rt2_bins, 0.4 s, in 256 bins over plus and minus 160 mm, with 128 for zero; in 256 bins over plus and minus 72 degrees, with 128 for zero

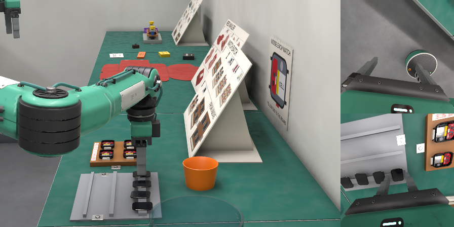R 519 -369 37, 0 0 -100, 40 92 0, 43. L 429 544 242, 0 0 -100, 0 -100 0, 110. Base. Camera 20 -1449 537, 45 84 -30, 88 -47 0

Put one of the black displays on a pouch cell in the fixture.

0 129 128 119 128 128 127 155 128 128 128 128 128 128 0 128 128 128
